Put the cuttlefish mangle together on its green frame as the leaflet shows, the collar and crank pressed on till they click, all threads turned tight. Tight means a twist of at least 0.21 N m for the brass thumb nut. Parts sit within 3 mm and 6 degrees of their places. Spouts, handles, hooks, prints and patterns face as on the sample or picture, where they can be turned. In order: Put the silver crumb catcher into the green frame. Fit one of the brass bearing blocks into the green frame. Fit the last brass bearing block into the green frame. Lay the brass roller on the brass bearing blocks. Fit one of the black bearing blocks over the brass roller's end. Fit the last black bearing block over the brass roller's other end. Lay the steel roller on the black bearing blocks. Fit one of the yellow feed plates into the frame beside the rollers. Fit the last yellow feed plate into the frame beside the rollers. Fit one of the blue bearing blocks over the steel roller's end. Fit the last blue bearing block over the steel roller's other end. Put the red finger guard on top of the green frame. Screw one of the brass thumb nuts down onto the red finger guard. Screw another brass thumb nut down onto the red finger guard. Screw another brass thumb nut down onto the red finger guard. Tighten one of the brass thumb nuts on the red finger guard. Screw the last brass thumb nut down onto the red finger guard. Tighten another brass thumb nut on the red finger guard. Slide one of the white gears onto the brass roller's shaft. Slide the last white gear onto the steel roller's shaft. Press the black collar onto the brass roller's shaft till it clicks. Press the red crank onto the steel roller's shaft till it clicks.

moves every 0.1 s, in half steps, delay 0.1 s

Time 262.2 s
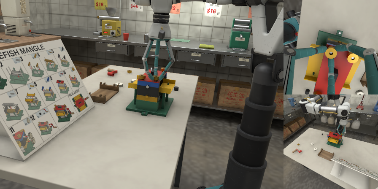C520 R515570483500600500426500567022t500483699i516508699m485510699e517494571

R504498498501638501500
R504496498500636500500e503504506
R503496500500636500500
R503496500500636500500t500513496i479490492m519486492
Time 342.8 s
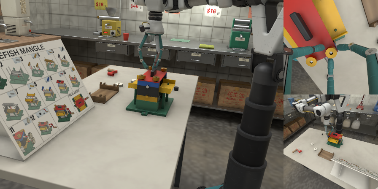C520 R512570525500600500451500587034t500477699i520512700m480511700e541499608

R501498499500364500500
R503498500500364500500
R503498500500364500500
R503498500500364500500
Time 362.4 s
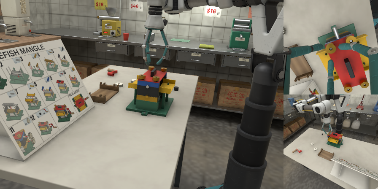C520 R512565525500600500538500408042t500473699i524514699m476513699e542501608

R504498498500472500500t500503499i495497499m505498499
R504498498500442500500t500516495i480488493m520488493
R503498497500416500500t500501500i499499500m501500500
R503500497501396501500t500512498i486492496m514492496
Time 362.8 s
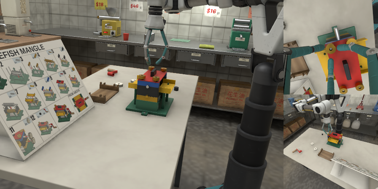C520 R512565525500600500558500419016t500483696i511507696m489506695e541500608

R501500499501384501500t500494503i509505504m491505504
R503500500500380500500t500495502
R503500500500384500500
R504504498500402500500
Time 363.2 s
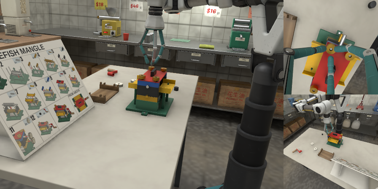C520 R512565525500600500597500476030t500478699i518511699m482510699e541500608

R504508498500426500500m499501500
R504514498500456500500
R503520500
R503522500
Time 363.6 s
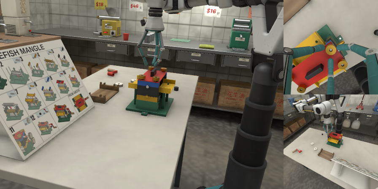C520 R512567525500600500598500518033t500477699i520511700m480512699e542500608

R503520500
R503512497
hold
hold
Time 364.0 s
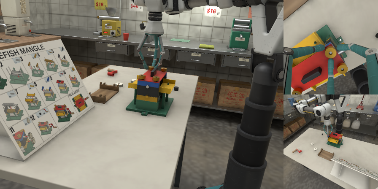C520 R512571525500600500598500519033t500477699i520511700m480512699e542501608

hold
R503498500500502500500t500503500i497498500m502499500
R503498500500504500500t500505500i495497500m504497500
R503498500500506500500t500505500
Rt500505500i496498500m504498500
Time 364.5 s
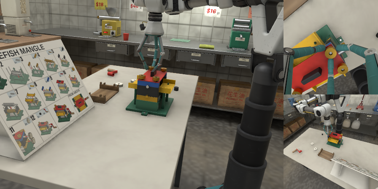C520 R512571525500600500598500518026t500481700i516509700m483510699e542501608

R503496497501504501500t500504499i495497498m505497498
R503498497501506501500t500511496i485491494m514492495
R503498497500506500500t500519493i476486489m523486490
R504496498500506500500t500520492i474485488m525485489
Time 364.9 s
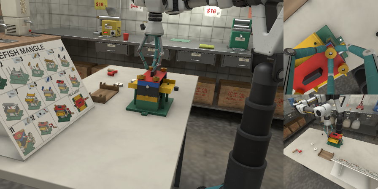C520 R512571525500600501599500514022t500483699i515508699m485509699e542501608

R504496498
hold
Ri474487489
hold
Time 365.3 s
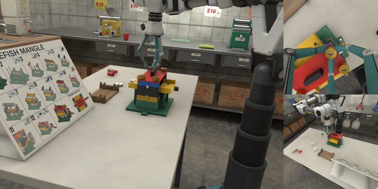C520 R512571525500600501599500512021t500483698i515508699m485509699e542501608

hold
R504496498500502500500t500529488i462480480m535477481
R504496498500504500500t500537483i453474472m545472473
R504496498500508500500i452474471m545472472
R504496498500510500500t500537483i451474471e505490507
R504496498500514500500i451475471
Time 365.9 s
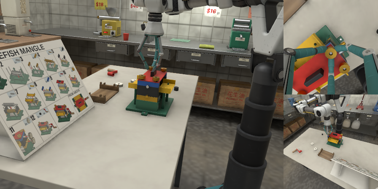C520 R512571525500600501600500509020t500484698i515507699m487510698e542501608

R504496498500516500500
R504496498500518500500m543470473
R504496498500518500500i449476470m542469473
R503494500501518501500
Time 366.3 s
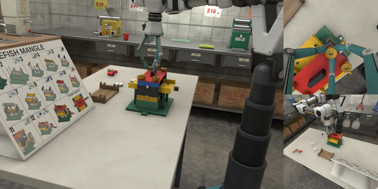C520 R512571525501600500600499499020t500484698i516506699m488511698e542501608

R503496500501518501500i448478470m541468473
R504496501499518501500i448479470m540467473
R504496501499518501500i447480470m540466473
R504494501500516500500i447481470m539465473
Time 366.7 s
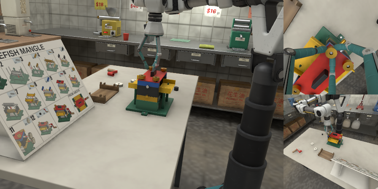C520 R512571525500600500599500489020t500484698i517505699m489512698e542501608

R504496498500516500500i446482470m539464473
R503496497500514500500i448483471m540462472
R503496497500514500500
R503496497500512500500t501537483i447485471m538460472
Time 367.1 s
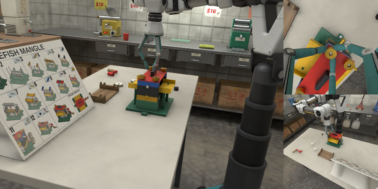C520 R512571525500600500598500480020t500484698i515504698m488513698e542501608

R503496497500514500500
R503494497501514501500t501536483i446487471m537458472
R503494497501512501500
R504494496500508500500t501536483i445489471m536456471
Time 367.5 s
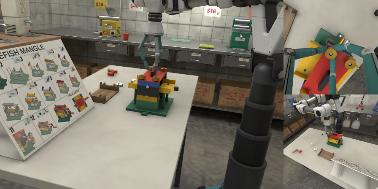C520 R512571526500600501596500473020t500484698i515503698m489513698e542501608

hold
Rt501536483i445491471m535455471
hold
Rt501536483i445492471m535454470
Rt501528489i457488479m532465478
Rt500510497i485497495m510488495
R503492497t500499500i500501500m499500500
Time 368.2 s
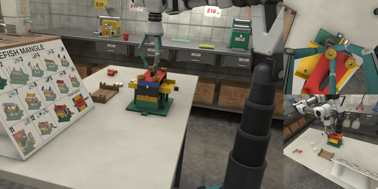C520 R512571525501600500596500472021t500483698i516502698m489513698e542501608

Rt500499500i500502500m498500500
Rt500499500i500502500m498500500
R504486498t500499500i500502500m498500500
R507478495501496501500t500495500i504505500m494501500
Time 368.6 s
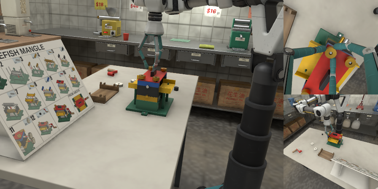C520 R512570525500600500596500471026t500481698i519505699m486515699e542501608

R518464492501476501500t500493501i505508500m493500501
R533456487500452500500i504506500m494499501
R548454487500428500500t500498501i501504500
R555462485500416500500m498499500
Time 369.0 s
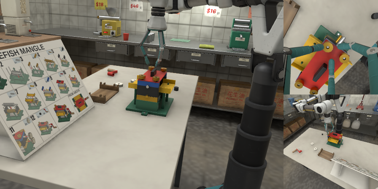C520 R517564524500600500600500496039t500474699i523512699m479514700e541499608

R556480484500416500500
R550498484501424499500
R535514489501450499500
R520518494500474500500
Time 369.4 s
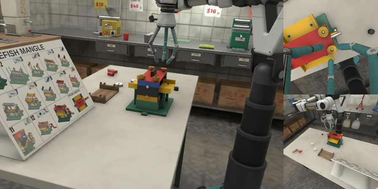C520 R525562522500600501591500541039t500474699i523513699m478513700e540499607

R507514498499492499500
R504506498
hold
hold
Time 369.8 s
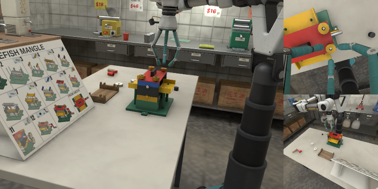C520 R526564521500600500590500544039t500474699i523513699m478513700e541500607

hold
R503504500t500502500i498499500m502498500
R501512499t500503499i496498499m505497499
R501520499t500510497i488493496m513492496
R501526499t500502500i498499500m502499500
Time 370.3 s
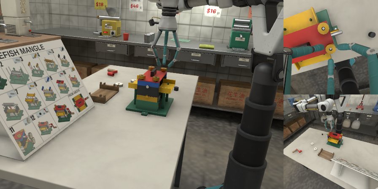C520 R526566521500600500590499544032t500477699i520511698m481511699e541501608

R501524499t500497502i503502502m496502502
R501520499t500495502m493504502
R501512499
hold
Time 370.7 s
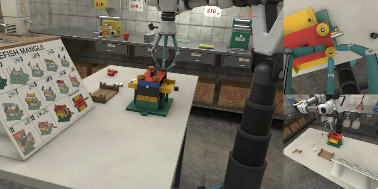C520 R526570521500600500590499544033t500477700i520511699m480511700e542502608

hold
hold
R504496498501502501500t500503500i498499500m502499500
R503496497501504501500t500505500i496497500m504498500
R503498497500506500500t500505500i496497500m504498500
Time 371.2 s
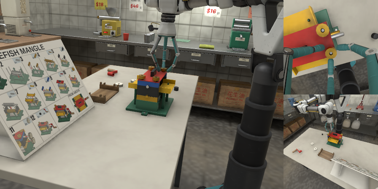C520 R526571521500600501590500544031t500478700i519511700m481511699e542502607

R503498497500506500500t500505500i496497500m504498500
R503498500500506500500t500501500i498499500m501499500
Rt500507498i490495497m509495497
R503498497500504500500t500514495i482490493m517490493
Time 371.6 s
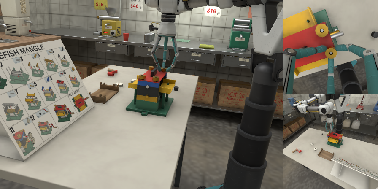C520 R526571521500600501592500540025t500482700i517509700m483510700e542502607

R503498497500506500500t500514495i482490493m518489493
Ri482490493
hold
hold
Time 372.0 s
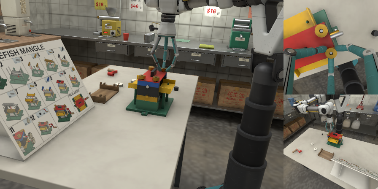C520 R526571521500600501593500538022t500484699i516508699m485510699e541502607

R504496498500502500500t500516494i477489490m520487491
R504496498500504500500t500525490i466482484m531481485
R504496498500506500500t500526489i465481482m533479483
R504496498500510500500t500530487i460479479m537476480
R504496498500512500500t500534485i455477475m541474476
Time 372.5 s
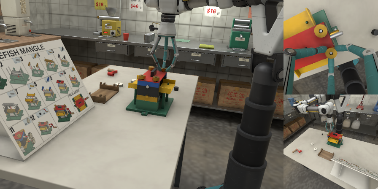C520 R526571521500600501594499535021t500484698i516508699m486510699e542502607

R504496498499514501500t500537482i451475470m545471472e507492507
R503496500499516501500m544470472
R503496500501516501500
R503496500501514501500t500536483i449477470
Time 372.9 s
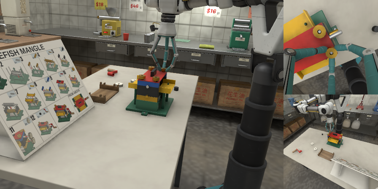C520 R525571521500600500596500527020t500485698i516507699m487511698e542502608

R503496500500512500500m542468472
R503496500500512500500
R504496501500514500500i448479471m541466473
R503496500500514500500
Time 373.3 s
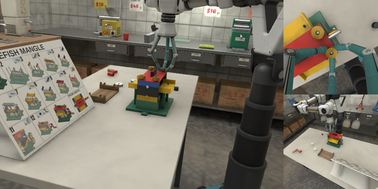C520 R525571521500600500598500520020t500485698i517506699m488512698e541502607

R503496500500512500500
Ri447482470m539465473
R504496501i446482470m538464473
R504496501501504501500
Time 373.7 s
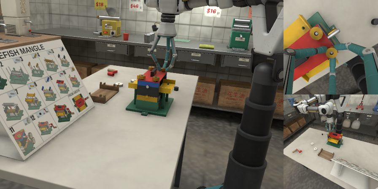C520 R525571521500600500599500515020t500485698i518505699m489512698e542502607

Ri445483470m538463473
hold
Ri445484470m537462473
Rt500506496i478495491m512485492
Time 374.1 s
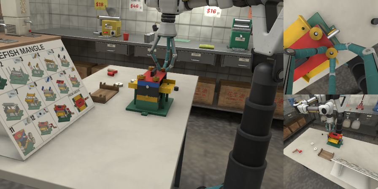C520 R525571521500600501599500514020t500485698i517505699m489512698e541502607

Rt500487500i513507500m488507500
Rt500487499i512507499m490507498
Rt500485500i515508500m489509499
Rt500496501i505504501m493504501
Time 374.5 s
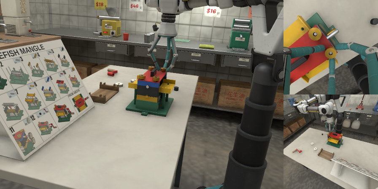C520 R526571522500600501599500513043t500472697i527511698m479517697e542502608

Rt500502502i496501501m498498502
Rt500505502i493500501m501495502
Rm502495501
Rm501497501
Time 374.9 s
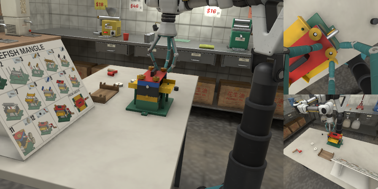C520 R526571522500600501599500513044t500472699i525513699m476516699e541502607

Ri499500500
hold
hold
R501488499t500495500i504503500m495503500
R500476503500502500500
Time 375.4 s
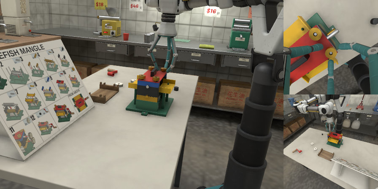C520 R526571521500600501599500513044t500472699i525514699m476514699e541502607

R491462522499512501500
R481456547499524501500m499500500
R466458581497542503500
R453470607497554503500
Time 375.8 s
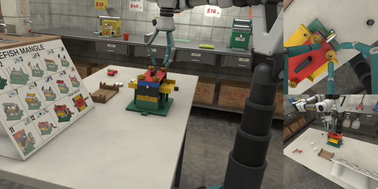C520 R522564529499600500600501500052t500468699i528516699m472516700e547497613

R444496622497564503500
R441524625497568503500
R441550623496570504500
R444566620496570504500
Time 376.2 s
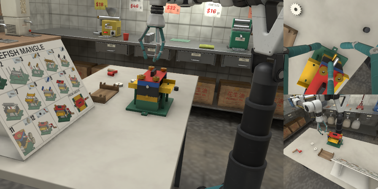C520 R511567551497600498591502460052t500468699i528516699m472516700e563489625

R447574620496568504500
R448576618496568504500
R448574615496566504500
R450570607496562504500
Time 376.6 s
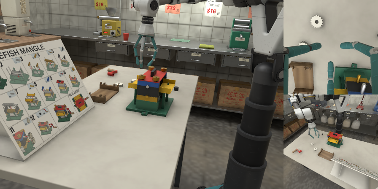C520 R500581572495600497566501425052t500468699i528516699m472516700e571485629

R462568585497548503500
R474564560499534504500
R487552532500520503500
R495538512
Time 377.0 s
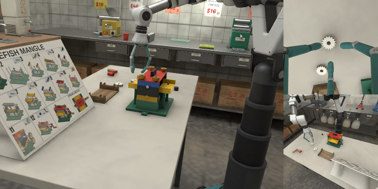C520 R494593585493600497546500411052t500468699i528516699m472516700e571486629

R500518500
hold
hold
hold
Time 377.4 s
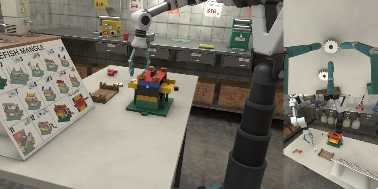C520 R494595585492600497545501411052t500468699i528516699m472516700e570487629

R501506499
R500516497
R500528497
R501534499
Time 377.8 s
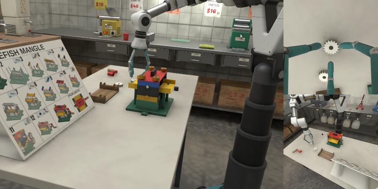C520 R493598585492600497545501411052t500468699i528516699m472516700e569488628

R503534497
R503526497
R503514497
hold
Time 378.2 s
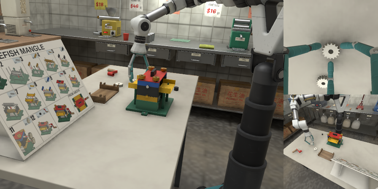C520 R493604585492600497545501411052t500468699i528516699m472516700e568490627

hold
hold
R501500499t500502500i498499500m503499500
Rt500504500i496498500m504498500
Rt500504500i496498500m504498500
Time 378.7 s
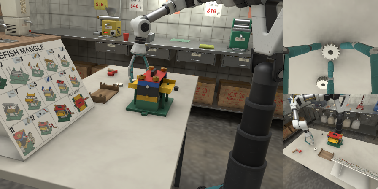C520 R493604585492600497545501411047t500470699i526515699m474515699e568490627

Rt500504500i496498500m504497500
R504498498t500504500i496498500m504498500
Rt500504500i496498500m504498500
Rt500504500i496497500m504498500
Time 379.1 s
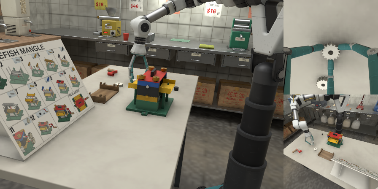C520 R493604585492600497545501411038t500475699i522513699m478513700e568490627

R503496497t500502500i497498499m504498499
R503488497t500507498i490494497m511494497
R504478496496504499500t500512496i484491494m517490494
R512468487483522495500t500513496i482490494m517490494
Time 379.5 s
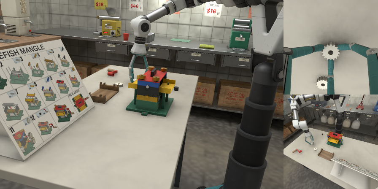C520 R494603585492600496545500410035t500476699i521512699m480512699e568490627

R523464475467542491500
R533472465453560486500
R538480459446568482500
R541488456443572480500
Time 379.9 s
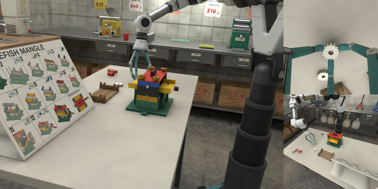C520 R499598578496596474514475404035t500477699i521512699m480512699e573484630

R539490455443572480500
R542492455442572477500e537484513
R542492455441570473500
R541492453439566466500
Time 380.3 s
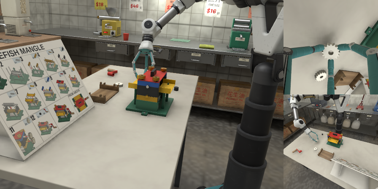C520 R506596568491583444468445423034t500477699i521512699m480512699e580480632

R541492453439562460500
R541494450439558454500
R542494449437554450500
R542494449438548446500
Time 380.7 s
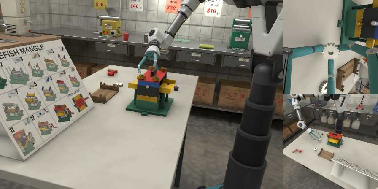C520 R513594558486560421430438465034t500477699i521512699m480512699e581482632

R541494450436542443500
R539496449434536442500
R539498449434534442500
R538498448437534442500i482492494m516489494
